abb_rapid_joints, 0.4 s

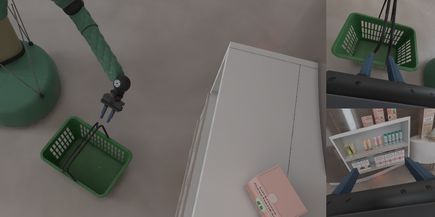R joints 47 67 -38 138 41 -35 -137, 675 -201 1097, 78 62 -11, 62 -78 1, 110. L joints -9 23 2 93 -108 66 -77, 600 335 387, 35 -68 -64, -89 -46 0, 31. Torso joints 551. Camera 1340 109 2193, -32 26 -91, 51 86 6
T_ROB_R: MoveAbsJ [46.5,67.2,-37.7,137.8,40.9,-34.7,-137.3], vmax, fine, tool0;
T_ROB_R: g_MoveTo 110.0;
T_ROB_L: MoveAbsJ [-8.8,23.1,2.1,92.9,-108.2,66.4,-76.7], vmax, fine, tool0;
T_ROB_L: g_MoveTo 31.0;
Set_torso [550.9];

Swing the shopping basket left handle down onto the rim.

T_ROB_R: MoveAbsJ [46.6,67.3,-37.6,137.9,41.0,-34.8,-137.2], vmax, fine, tool0;
T_ROB_L: MoveAbsJ [-4.6,20.6,-0.6,87.8,-110.5,64.9,-77.6], vmax, fine, tool0;
